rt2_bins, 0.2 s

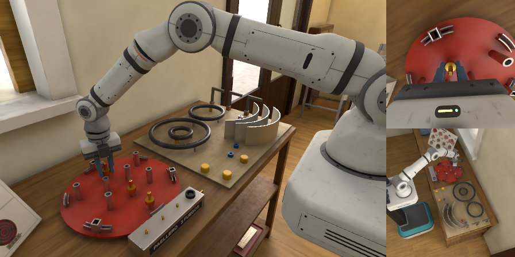R 705 239 48, 0 0 -100, -37 -93 0, 25. Base. Camera 96 593 535, 52 -72 -46, -81 -59 0

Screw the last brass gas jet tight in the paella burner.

0 128 127 128 128 128 42 255 128 128 128
